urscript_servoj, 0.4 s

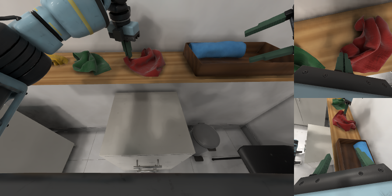R joints 97 67 -32 102 -67 83 -64, 500 -314 1206, 39 69 -61, 84 0 54, 77. L joints 127 11 -77 56 88 -102 23, 631 84 1116, 12 -6 -99, -39 -92 1, 2. Torso joints 419. Base. Head 0 49. Camera 186 0 1324, 66 0 -75, 0 -100 0
servoj([1.6898, 1.1676, -0.5589, 1.7770, -1.1637, 1.4559, -1.1253]) # right
rq_move(76) # right
servoj([2.2103, 0.1872, -1.3442, 0.9714, 1.5406, -1.7752, 0.4022]) # left
rq_move(251) # left
set_torso([0.419])
set_base([0.000, 0.000, 0.0000])
set_head([0.0016, 0.8514])

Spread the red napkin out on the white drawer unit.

servoj([1.5355, 1.2534, -0.4826, 1.8556, -0.9425, 1.3697, -1.1391]) # right
servoj([2.2483, 0.2122, -1.3127, 1.0362, 1.5447, -1.8005, 0.3768]) # left
rq_move(250) # left
set_base([0.000, 0.000, -0.0001])
set_head([0.0023, 0.8494])
